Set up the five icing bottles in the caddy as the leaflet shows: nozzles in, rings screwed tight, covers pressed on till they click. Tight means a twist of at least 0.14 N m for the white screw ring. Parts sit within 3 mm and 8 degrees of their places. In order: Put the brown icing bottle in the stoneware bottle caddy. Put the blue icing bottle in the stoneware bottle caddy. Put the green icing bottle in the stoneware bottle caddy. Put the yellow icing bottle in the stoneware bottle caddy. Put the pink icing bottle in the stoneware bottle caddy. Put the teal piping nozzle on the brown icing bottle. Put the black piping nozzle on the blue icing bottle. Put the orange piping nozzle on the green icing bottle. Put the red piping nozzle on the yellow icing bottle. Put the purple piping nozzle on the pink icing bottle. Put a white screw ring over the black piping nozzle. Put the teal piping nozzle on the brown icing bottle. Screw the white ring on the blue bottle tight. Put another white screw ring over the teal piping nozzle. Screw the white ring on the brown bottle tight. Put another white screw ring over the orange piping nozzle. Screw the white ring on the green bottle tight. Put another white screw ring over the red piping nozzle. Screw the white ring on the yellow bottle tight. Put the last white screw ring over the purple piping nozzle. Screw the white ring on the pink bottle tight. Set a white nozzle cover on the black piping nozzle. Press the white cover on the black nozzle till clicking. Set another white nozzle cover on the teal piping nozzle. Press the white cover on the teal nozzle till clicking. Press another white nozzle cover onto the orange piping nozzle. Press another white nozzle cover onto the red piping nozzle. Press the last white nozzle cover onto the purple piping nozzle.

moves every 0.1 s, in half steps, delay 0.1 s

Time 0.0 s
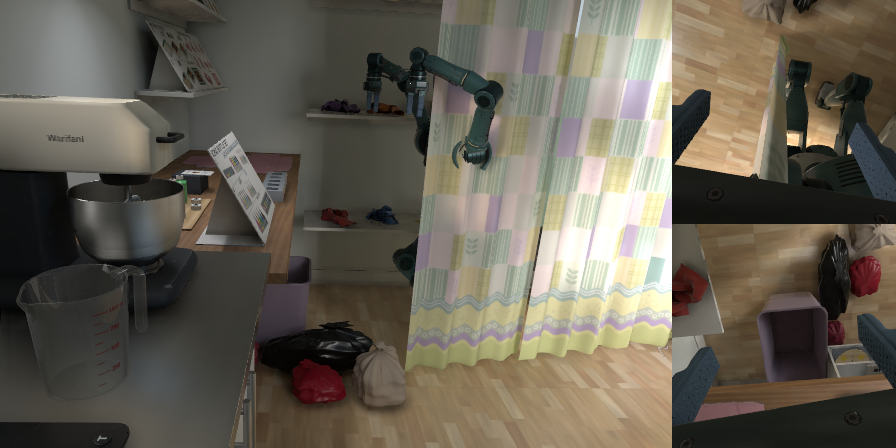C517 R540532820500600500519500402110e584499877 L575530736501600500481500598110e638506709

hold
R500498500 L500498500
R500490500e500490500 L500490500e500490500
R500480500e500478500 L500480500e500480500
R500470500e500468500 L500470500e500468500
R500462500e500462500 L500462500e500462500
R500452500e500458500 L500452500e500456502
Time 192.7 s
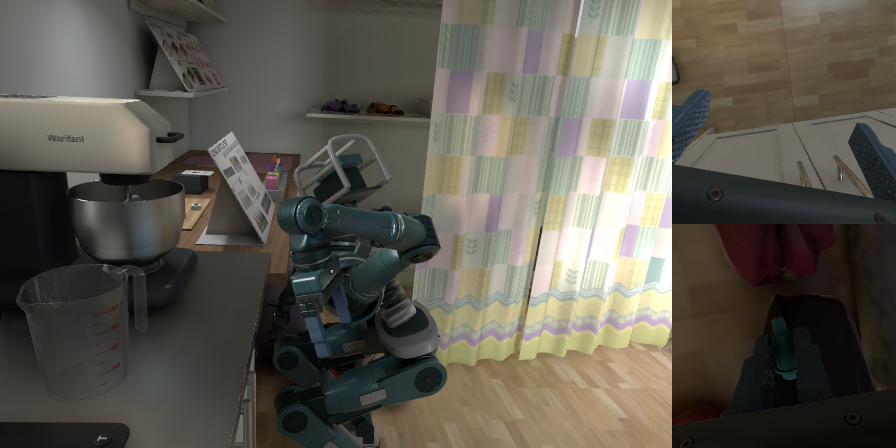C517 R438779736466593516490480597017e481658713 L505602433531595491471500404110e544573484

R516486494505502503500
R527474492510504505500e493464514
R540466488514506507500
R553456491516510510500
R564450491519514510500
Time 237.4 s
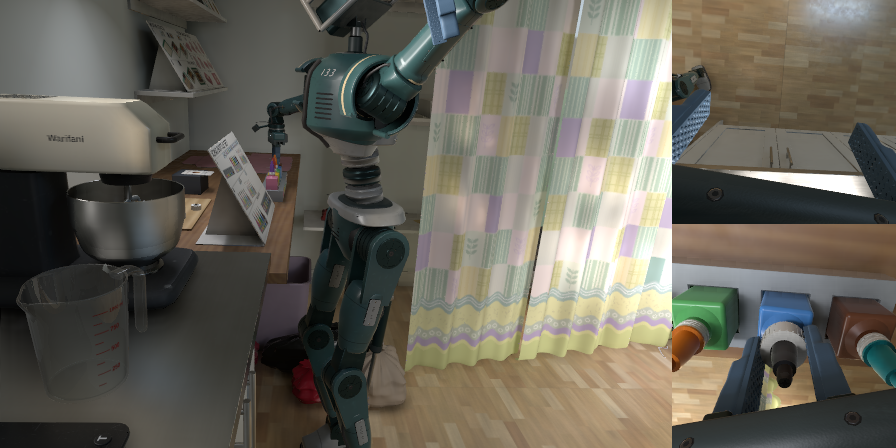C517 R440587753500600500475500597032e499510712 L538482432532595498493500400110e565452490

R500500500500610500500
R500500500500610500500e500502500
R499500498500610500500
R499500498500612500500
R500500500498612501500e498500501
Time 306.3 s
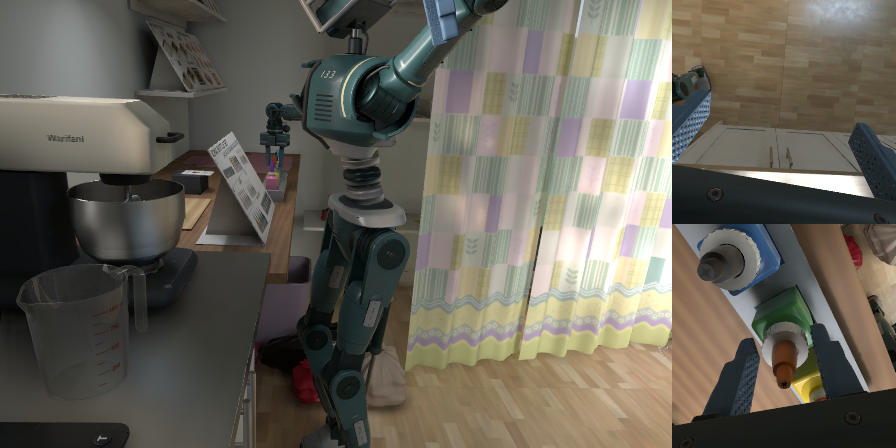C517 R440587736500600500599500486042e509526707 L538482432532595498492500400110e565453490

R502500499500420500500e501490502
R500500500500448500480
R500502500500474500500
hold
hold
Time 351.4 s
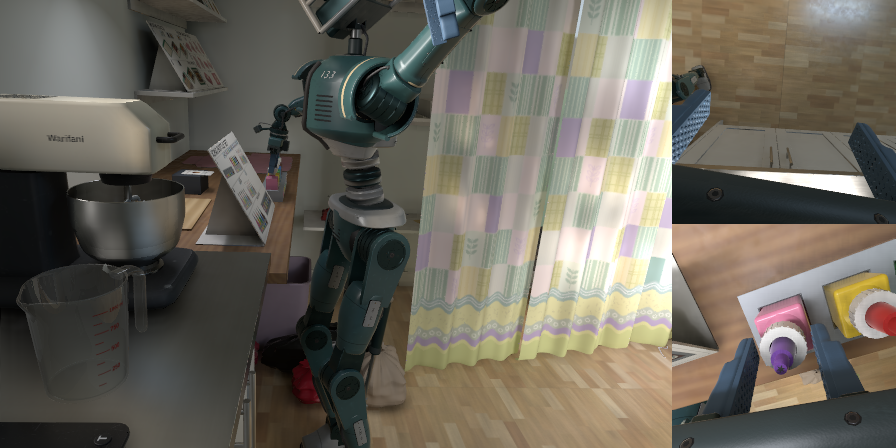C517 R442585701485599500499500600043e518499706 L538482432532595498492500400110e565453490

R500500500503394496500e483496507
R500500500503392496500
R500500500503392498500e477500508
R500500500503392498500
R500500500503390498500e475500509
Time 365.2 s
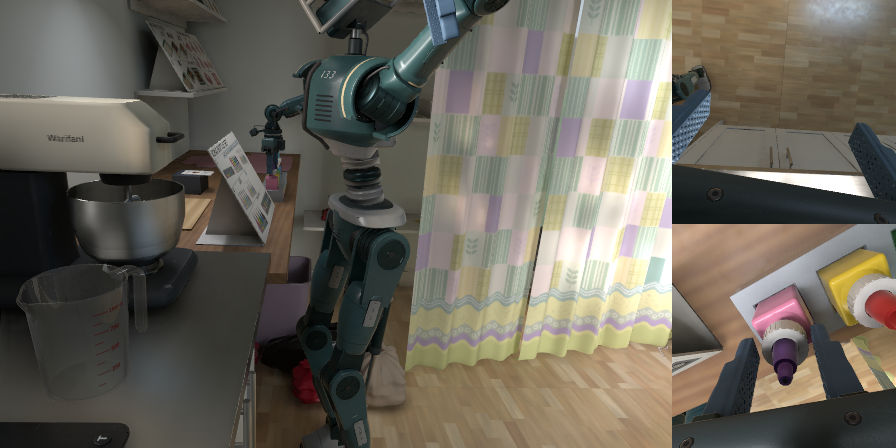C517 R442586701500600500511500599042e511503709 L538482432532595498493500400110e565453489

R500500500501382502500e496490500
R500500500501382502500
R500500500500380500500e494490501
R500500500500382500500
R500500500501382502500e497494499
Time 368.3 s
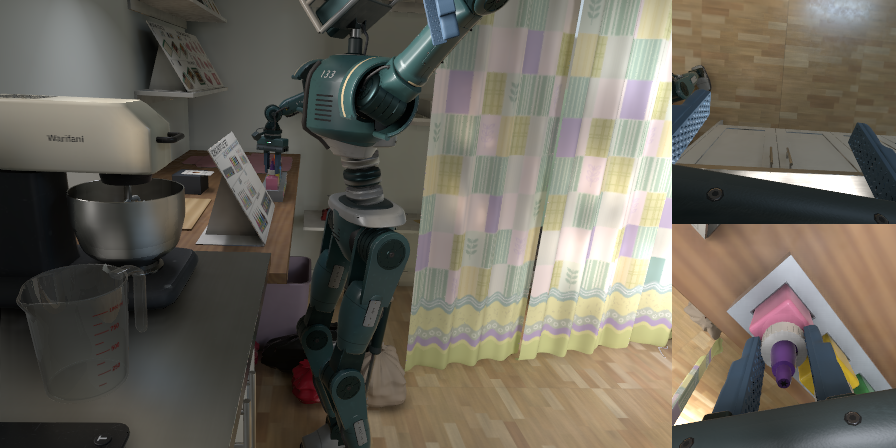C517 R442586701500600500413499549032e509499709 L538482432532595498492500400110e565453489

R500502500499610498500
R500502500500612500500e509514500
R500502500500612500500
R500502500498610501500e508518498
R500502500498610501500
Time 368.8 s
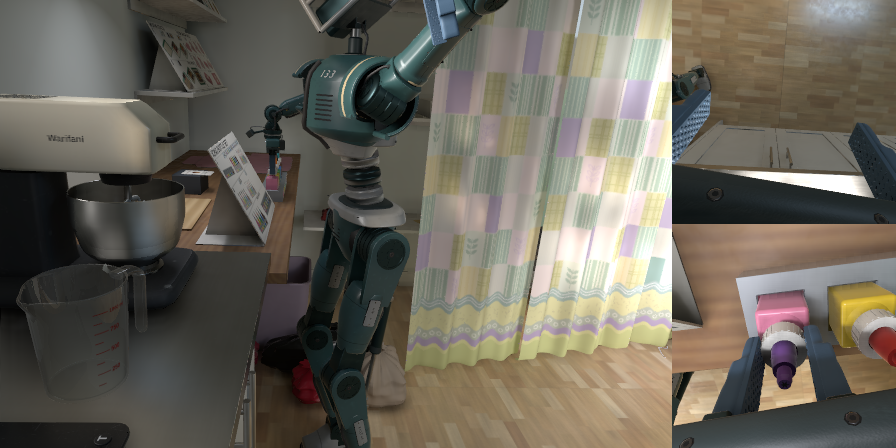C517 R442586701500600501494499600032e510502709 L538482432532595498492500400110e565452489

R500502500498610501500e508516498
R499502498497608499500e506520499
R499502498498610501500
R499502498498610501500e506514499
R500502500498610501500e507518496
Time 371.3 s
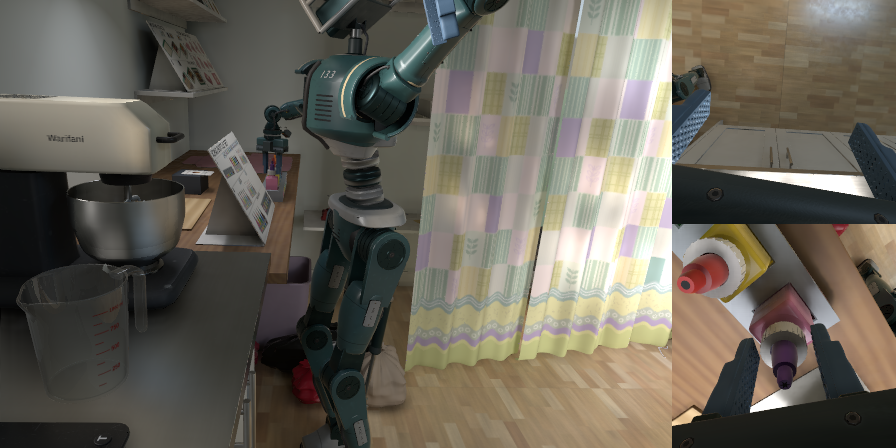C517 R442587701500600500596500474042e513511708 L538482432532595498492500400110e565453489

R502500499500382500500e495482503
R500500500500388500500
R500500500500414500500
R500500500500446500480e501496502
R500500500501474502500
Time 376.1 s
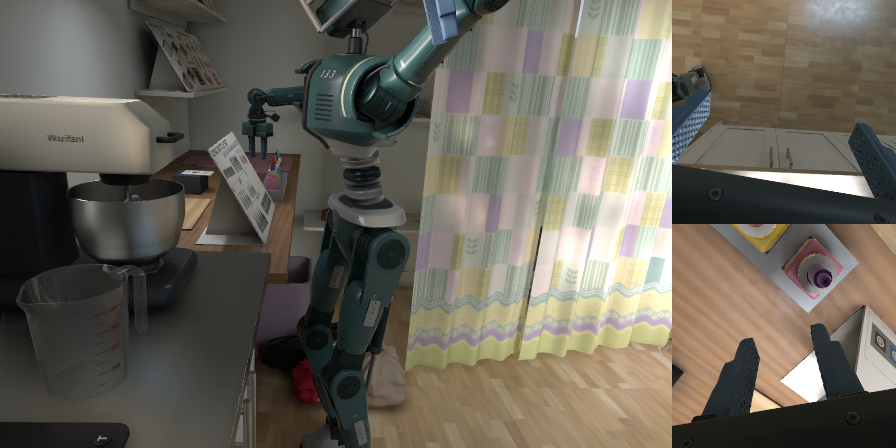C517 R427573698503600505587500451042e501509712 L538482432532595498493500400110e565453489

R396522478510454497500e379500501
R397522479511454499500
R401526477509454500500
R401528477510454501500
R399528478510456501500
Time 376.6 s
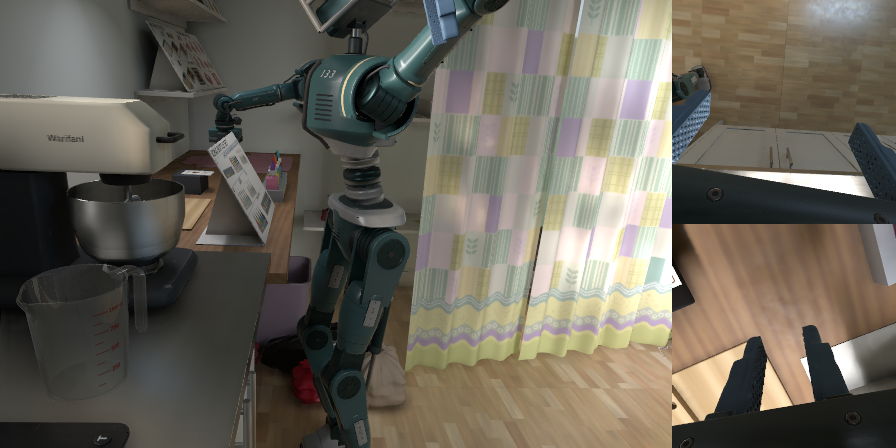C517 R399579692502599514600499491030e469508712 L538482432532595498492500400110e565452489

R399530478510456501500
R399530478511456503500
R397530479509456504500
R397532479509456504500
R397532479508454507500
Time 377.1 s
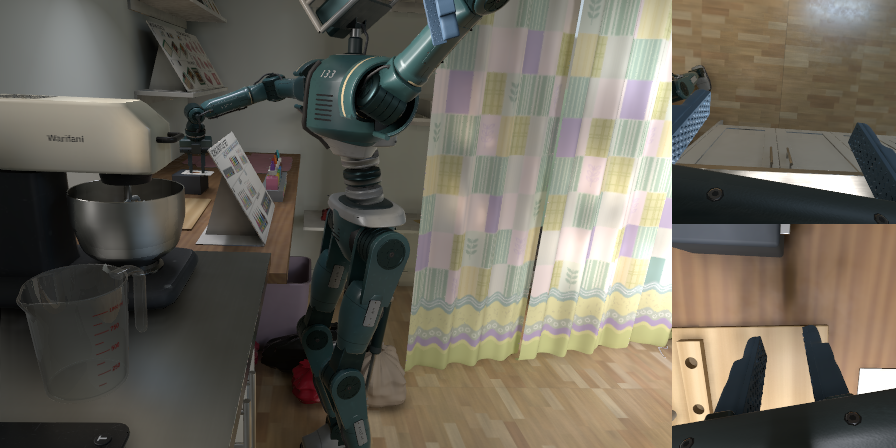C517 R372587686494597522595499530030e444509702 L538482432532595498492500400110e565453489

R399532478508454507500e434510443
R399532478508456507500
R396530478508458507500
R403532478507458508500
R414528481505464509500
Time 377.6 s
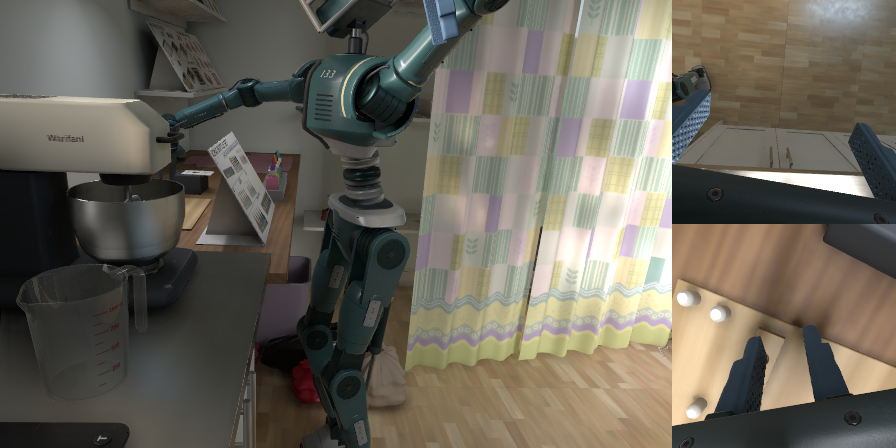C517 R346595680480595524576499565030e425513685 L538482432532595498492500400110e565453489

R430524486504470507500
R449516490503478505500
R465510494503484505500
R479506500
hold
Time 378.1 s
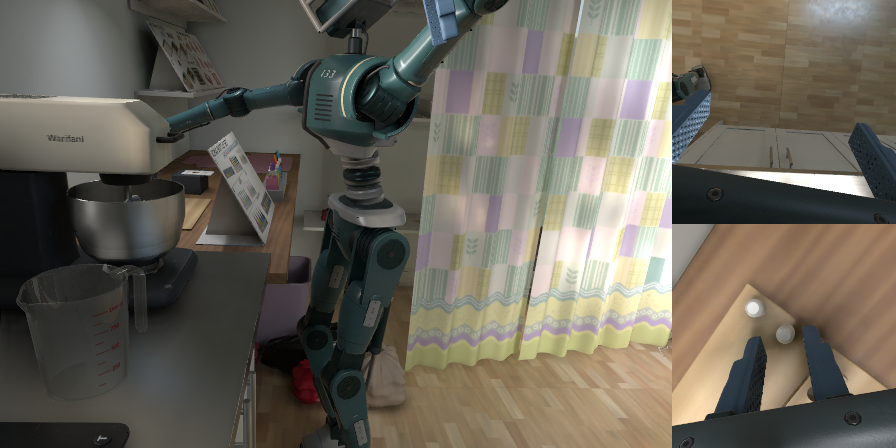C517 R331600677471593521559500581030e417521670 L538482432532595498492500400110e565453489

hold
hold
R501516502
R502534503
R503538501
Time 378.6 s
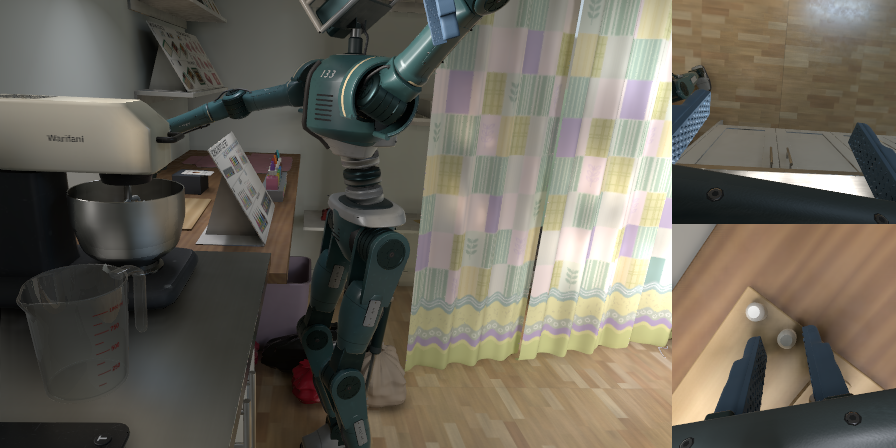C517 R331603677471593521559500580030e416522668 L538482432532595498492500400110e565453489

R501530502
R500518500
hold
hold
R500498500500500500477
hold
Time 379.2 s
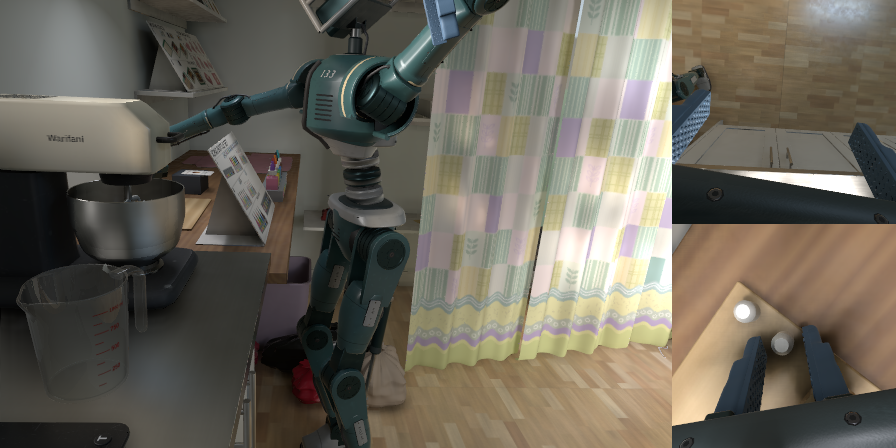C517 R331608677471593521559500580030e416527665 L538482432532595498492500400110e565453489

R500500500
hold
hold
hold
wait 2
R504482503
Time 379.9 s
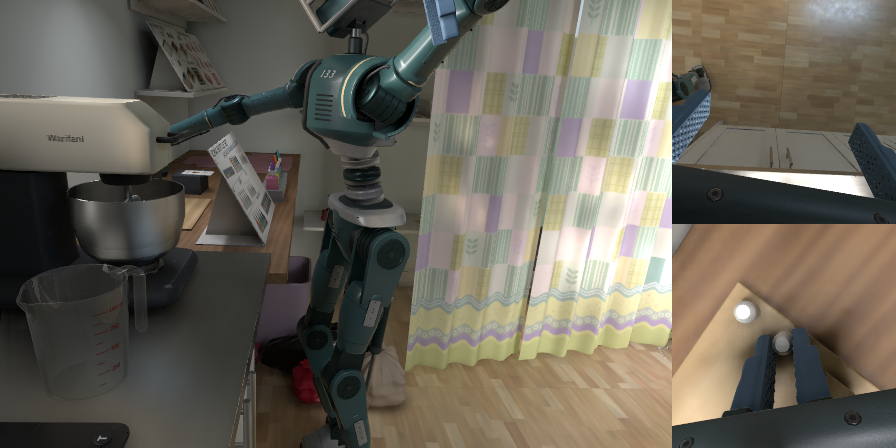C517 R331608677471593521560500580015e416527665 L538482432532595498492500400110e565453489

R512462509
R535446526
R559444540
R577446551
R584452556
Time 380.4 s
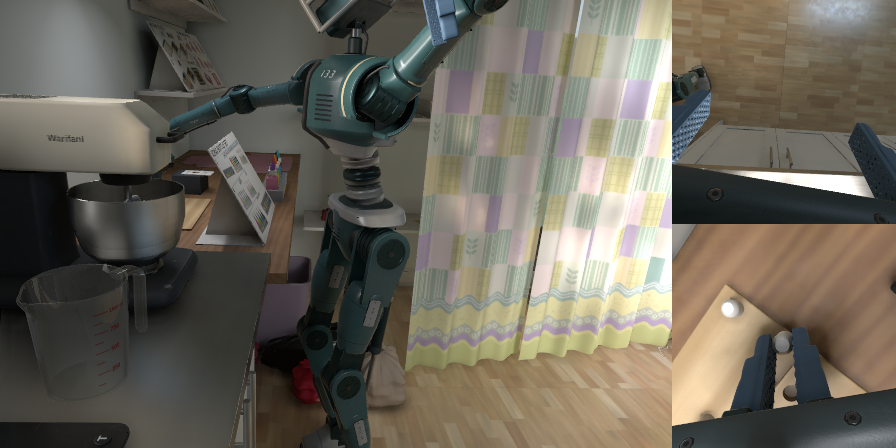C517 R338598682470593522559500580015e422517680 L538482432532595498492500400110e565453489

R585460558
R586464560
R587466562
R587468562
R588470563
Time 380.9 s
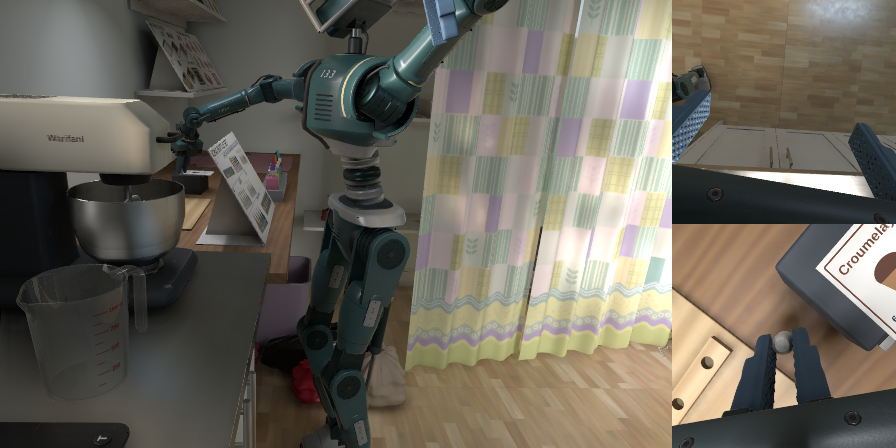C517 R358588695470593521559500580015e444510702 L538482432533595498492500400110e565453489

R590472562
R590474562e602498535 Le499500498
R589476561e604504527
R588478559
R590480562
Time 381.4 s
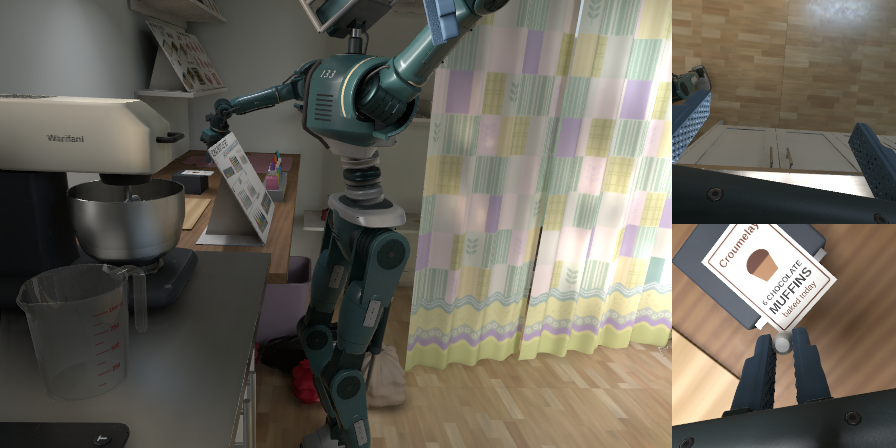C517 R381580711471593521559500580015e471508712 L538482432532595498493500400110e565453489

R591480564
R588480563e595498498
R587482562e592500492
R590482562e590498489
R590482562e583498484
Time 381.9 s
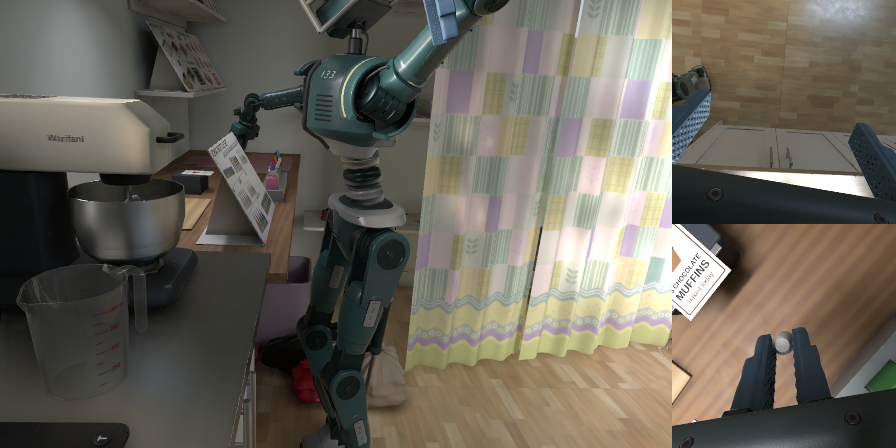C517 R407575729471593521559500580015e497507713 L538482432532595498492500400110e565453489

R590484562
R587488562
R583490559
R572494551e548502480
R557496541e537508484
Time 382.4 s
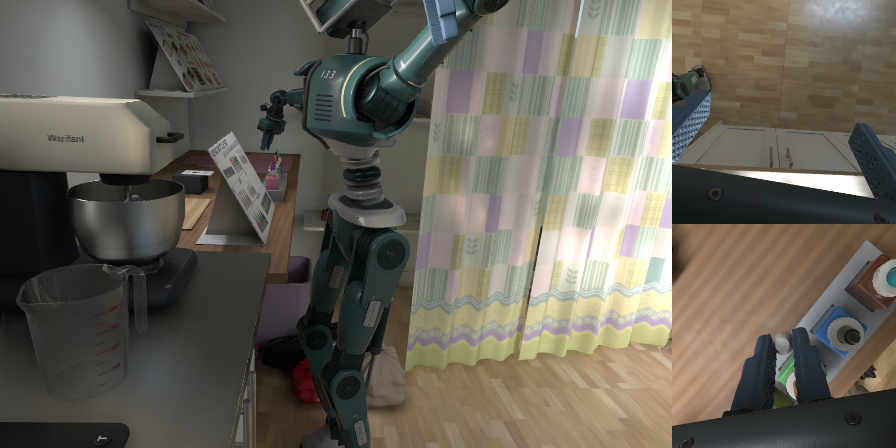C517 R431571745471593521559500580015e516506707 L538482432532595498492500400110e565453489

R539502529
R524504519
R511504508
R504502503
hold
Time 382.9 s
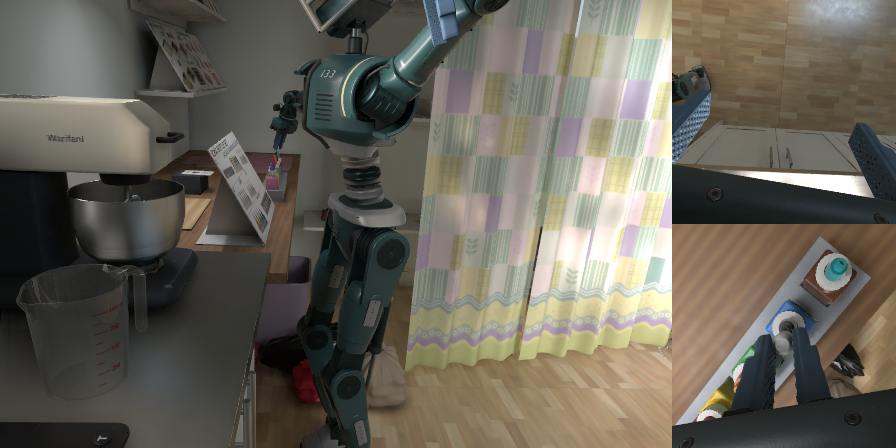C517 R441571752471593521559500580015e522507705 L538482432532595498492500400110e565453489

hold
hold
R497502502
R494506506
R492506507
R492506507501500502500
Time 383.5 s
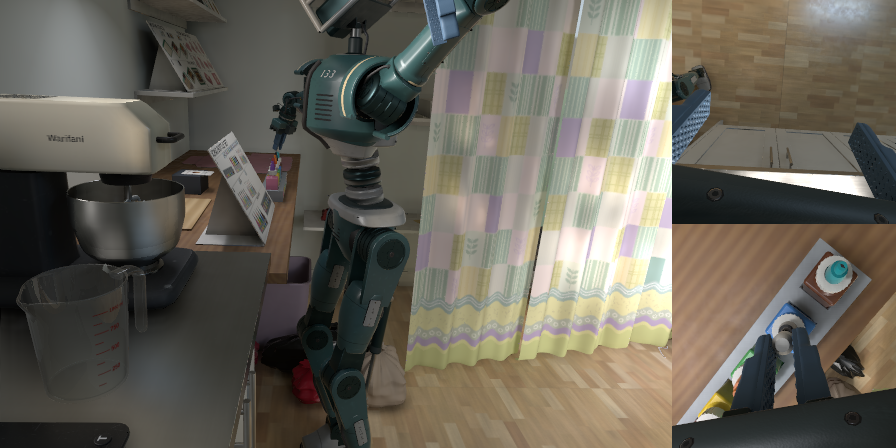C517 R440572752471593521559500580015e521507705 L538482432532595498492500400110e565453489

R496508505
R499510503
R500512500
R500512500
R500508500
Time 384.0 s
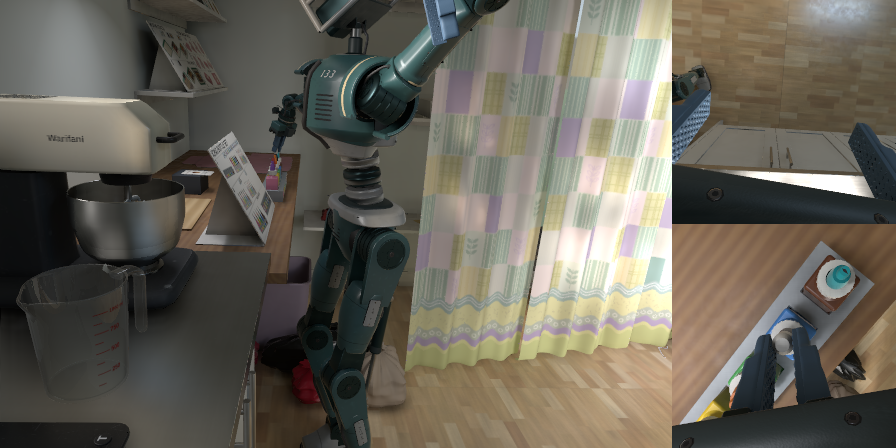C517 R439574753470593521559500580015e520508706 L538482432532595498492500400110e565453489

R500504500
hold
hold
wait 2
R502502499
R502506499
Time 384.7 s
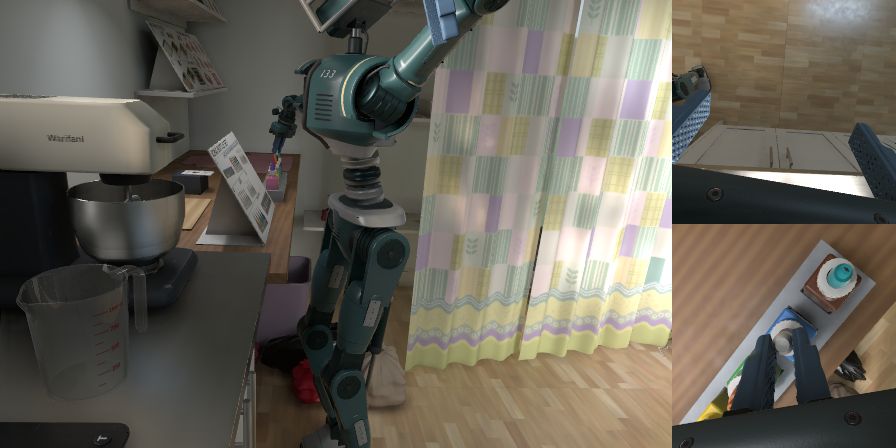C517 R439575753470593521559500580015e520508706 L538482432532595498492500400110e565453489

R500508500
R500506500
R501506502499500498500
R500502500
hold
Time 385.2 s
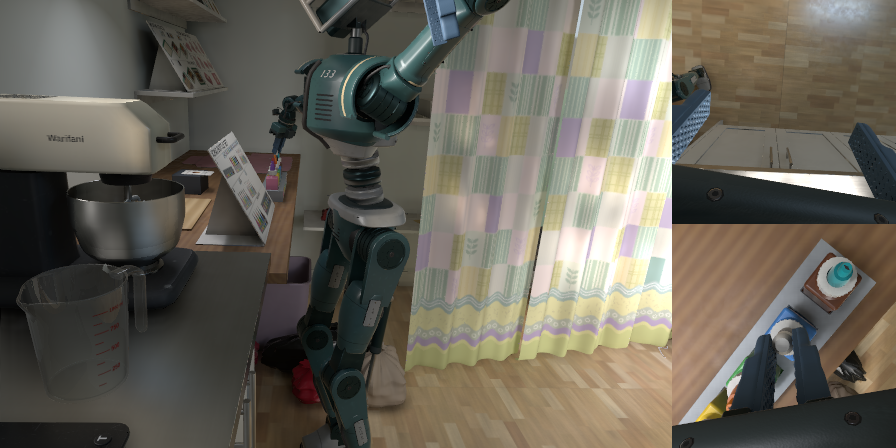C517 R439575753470593522559500580015e520509706 L538482431532595498492500400110e565452489

R500502500500500500500
hold
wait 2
R500502500500500500510
hold
hold
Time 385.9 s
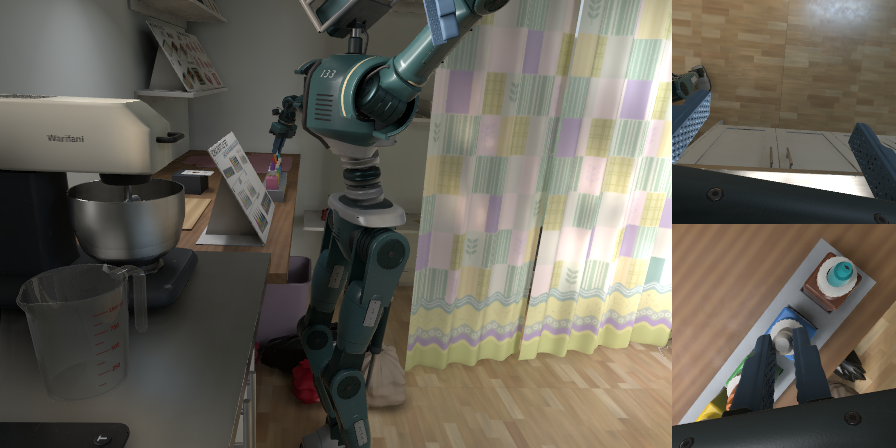C517 R440576753471593521559500580020e520508706 L538482432532595498492500400110e565453489

hold
R500490500499500498500
R500476500498500497500
R501474502492500486500
R499482503481500474500
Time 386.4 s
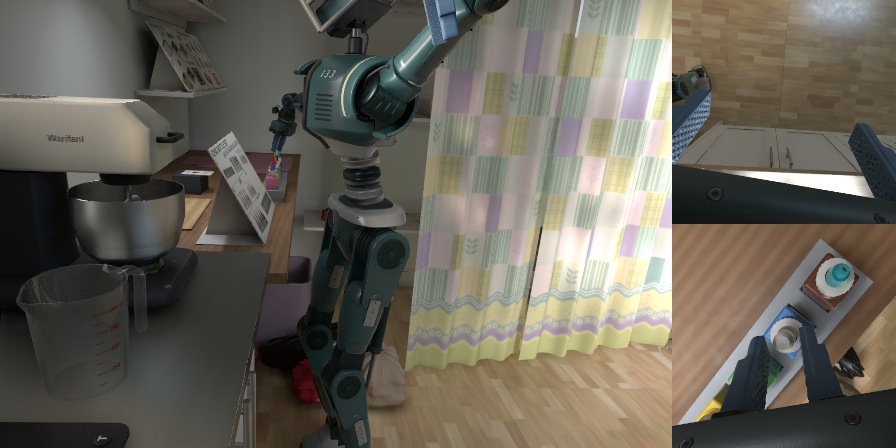C517 R440573753473594520559500580025e519507706 L538482432532595498492500400110e565453489

R499492503477500467500
R498500501478500469500
R500502500481500474500
R502502499488500482500
R502502499492500490500
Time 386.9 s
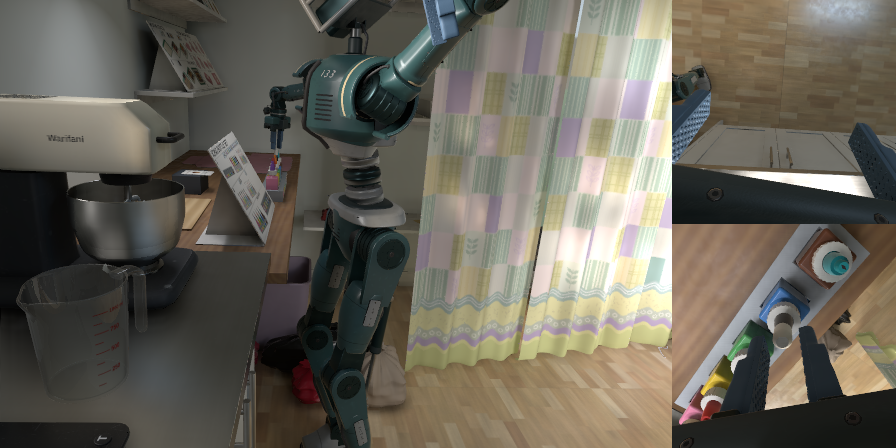C517 R439571753495600503559500580025e504502711 L538482432532595498493500400110e565453489

hold
hold
hold
R500500500502500499475
hold
hold
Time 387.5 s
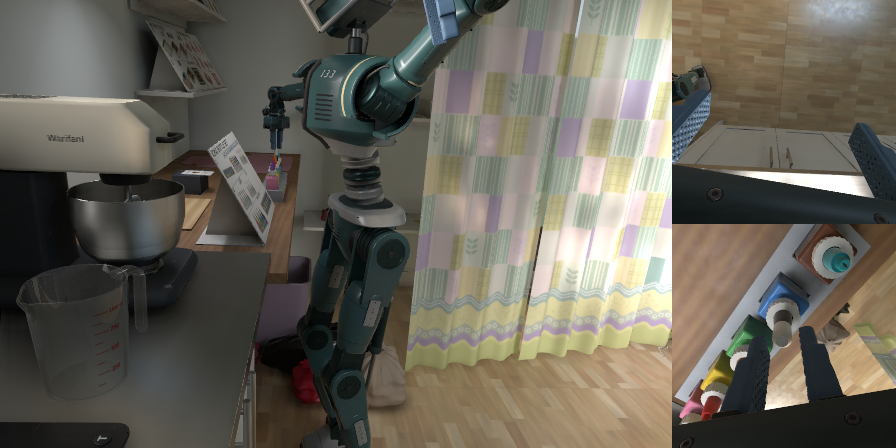C517 R440571753500600500559500580025e501502712 L538482432532595498492500400110e565453489

hold
hold
hold
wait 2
R500502500
R501508502
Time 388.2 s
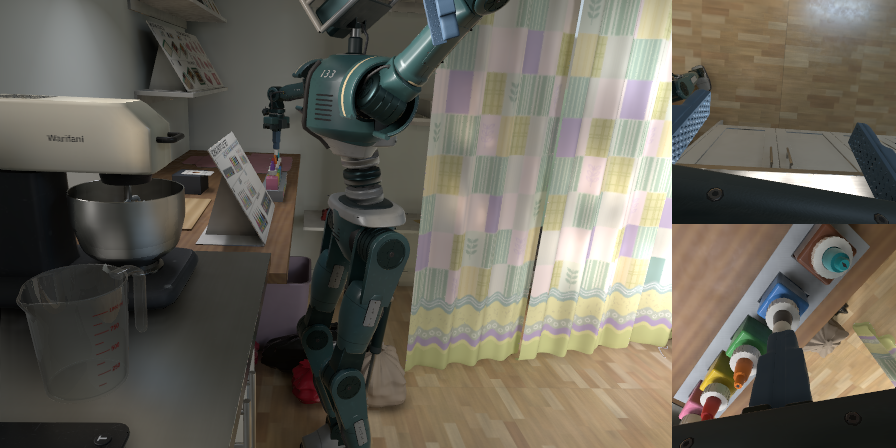C517 R440571753500600500559500580000e501502712 L538482432532595498492500400110e565453489

R500512500
R500514500
R500518500
R501524502e497512502
R500526500e498514501
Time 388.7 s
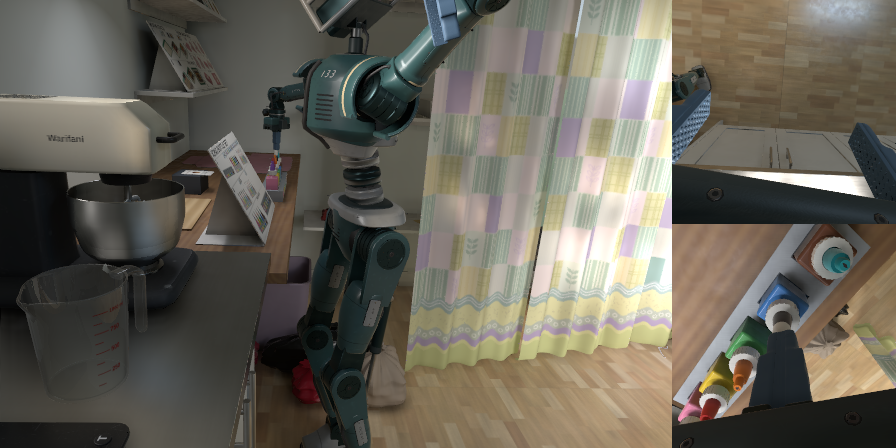C517 R440572753500600501560500580000e500502712 L538482431532595498492500400110e565452489

R500530500
R497504504500500500500
R499504503499500498500
hold
R502506499
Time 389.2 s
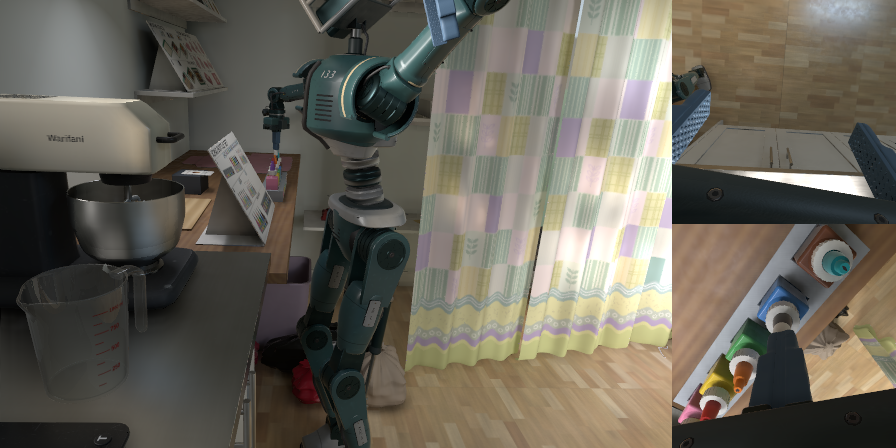C517 R439572754499600501560500580000e501503712 L538482432532595498492500400110e565453489

hold
hold
R500488500
R495474496
R477470483502500503500
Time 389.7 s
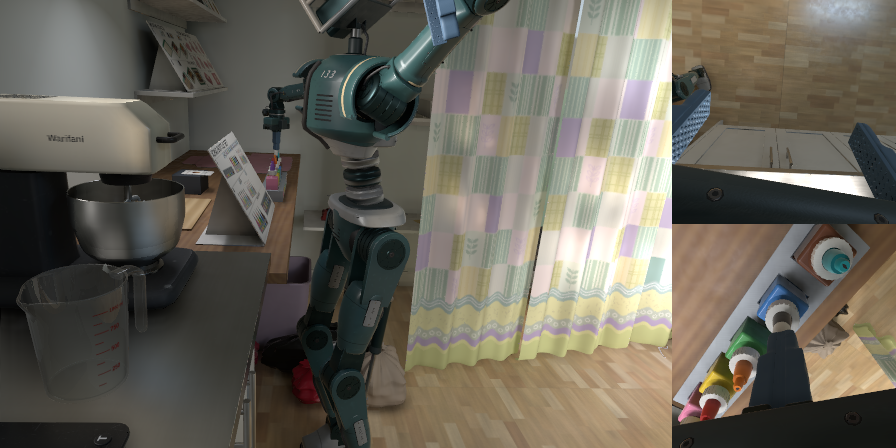C517 R440571753500600501560500580000e501503712 L538482432532595498493500400110e565453489

R452480467503498505500
R428494453505498509500
R414506445506496510500e469506506
R410512440507496512500e464512506
R409516439508498510530e453510506
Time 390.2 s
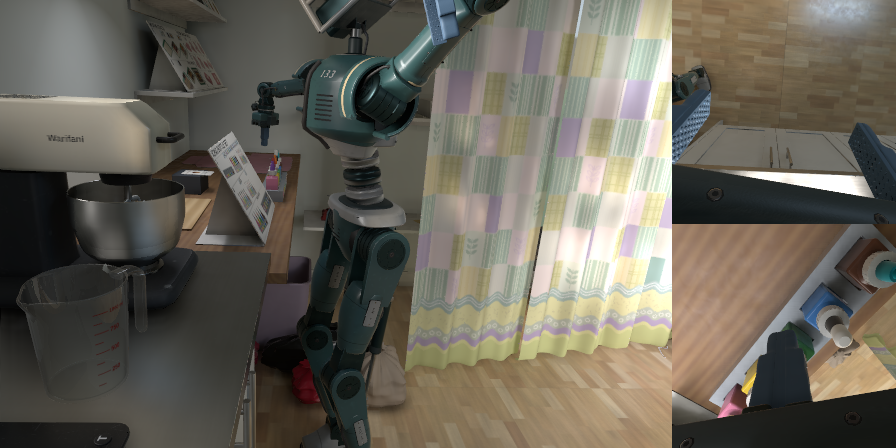C517 R426568744494600504558500581000e497501713 L538482432533595498492500400110e565452489

R410518438508498510500e446510505
R409520439506496510500
R410522440507496512500
R412522441507498512500
R411522439507498512500
